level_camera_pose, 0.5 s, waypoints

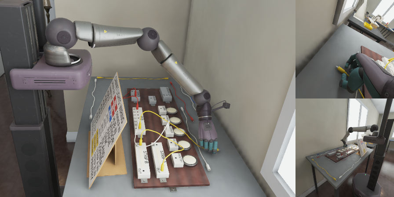R 327 707 906, 19 98 0, 0 0 -100, 9, tips 17 30 106, 18 64 108, 7 43 74, -10 40 66, -22 39 59. Base. Camera 1510, 3 46 89, 100 -6 0
R582677476519598500500500400009t500500500i500500500m500500500r500500500l500500500 B500500500

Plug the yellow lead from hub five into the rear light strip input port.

R584677476547588495491500400009i500501500l500500499
